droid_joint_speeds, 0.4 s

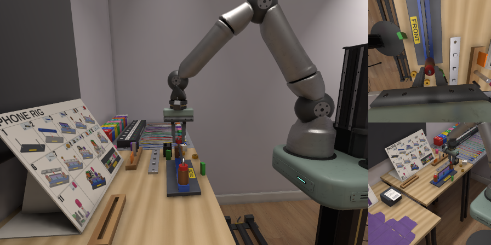R joints 12 25 -2 111 1 44 -103, 500 -109 907, 0 0 -100, 100 -1 0, 24. Torso joints 485. Base. Camera 548 654 1129, -9 -98 -20, -100 9 -1

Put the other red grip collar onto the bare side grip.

[0.00, 0.02, 0.00, 0.00, 0.00, -0.02, -0.01, 1.00, 0.000, 0.000, 0.000, 0.000]
